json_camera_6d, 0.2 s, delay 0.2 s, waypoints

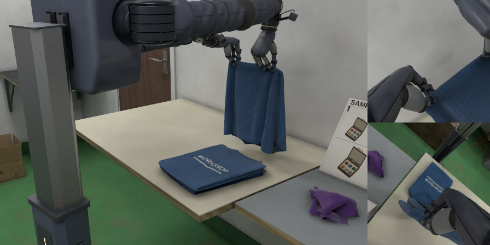R 325 -201 1504, 39 75 53, -72 61 -34, 1, tips 16 35 124, 21 52 126, 3 50 125, -12 47 121, -28 49 109. L 216 -249 1651, 39 75 53, -72 61 -33, 3, tips 13 -33 125, 21 -51 126, 5 -52 126, -13 -48 122, -27 -49 109. Base. Camera 1489, -2 -95 -32
{"right": {"position": [0.325, -0.201, 1.504], "rotation": [0.575, 0.253, -0.778, -0.721, 0.606, -0.336], "gripper": 0.001, "thumb": [0.016, 0.035, 0.124], "index": [0.021, 0.052, 0.126], "middle": [0.003, 0.050, 0.125], "ring": [-0.012, 0.047, 0.121], "little": [-0.028, 0.049, 0.109]}, "left": {"position": [0.216, -0.249, 1.651], "rotation": [0.577, 0.253, -0.777, -0.718, 0.610, -0.335], "gripper": 0.003, "thumb": [0.013, -0.033, 0.125], "index": [0.021, -0.051, 0.126], "middle": [0.005, -0.052, 0.126], "ring": [-0.013, -0.048, 0.122], "little": [-0.027, -0.049, 0.109]}, "base": [0.000, 0.000, 0.000]}

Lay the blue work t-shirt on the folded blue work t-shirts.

{"right": {"position": [0.323, -0.195, 1.505], "rotation": [0.574, 0.253, -0.779, -0.721, 0.606, -0.335], "gripper": 0.000, "thumb": [0.017, 0.056, 0.117], "index": [0.020, 0.040, 0.121], "middle": [0.004, 0.046, 0.122], "ring": [-0.012, 0.047, 0.121], "little": [-0.028, 0.049, 0.109]}, "left": {"position": [0.214, -0.243, 1.653], "rotation": [0.570, 0.256, -0.780, -0.726, 0.601, -0.333], "gripper": 0.000, "thumb": [0.017, -0.056, 0.117], "index": [0.020, -0.038, 0.121], "middle": [0.005, -0.045, 0.122], "ring": [-0.013, -0.048, 0.122], "little": [-0.028, -0.050, 0.110]}, "base": [0.000, 0.000, -0.001]}
